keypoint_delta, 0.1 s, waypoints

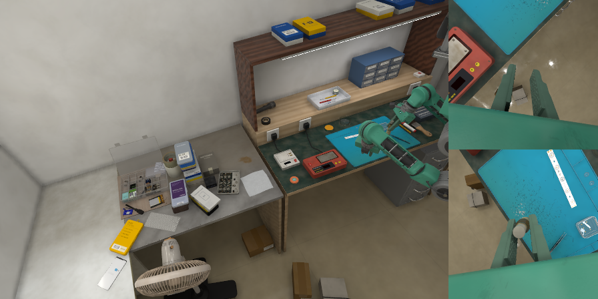R 775 1093 1153, -42 91 2, 5 0 100, 20. L 595 1096 984, 24 93 28, 77 0 -64, 26. Base. Camera 1252, -10 69 71, 99 14 0

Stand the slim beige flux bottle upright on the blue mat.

R500522500500500504500500496 L500522500 B500500500
